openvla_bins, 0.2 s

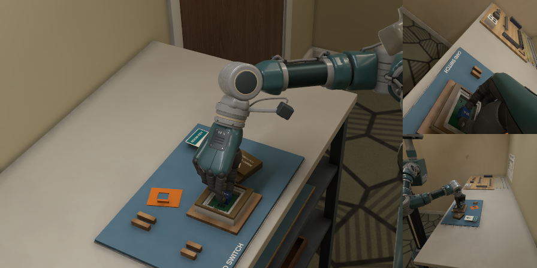R 47 115 1225, 7 78 63, -50 57 -65, 7, tips 16 31 124, 15 61 125, 7 45 63, -10 42 56, -22 42 51. Camera 920, -6 -77 -64

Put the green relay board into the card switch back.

128 130 130 128 128 128 0 128 128 128 128 128 128 128 128 128 128 128 128 128 128 128
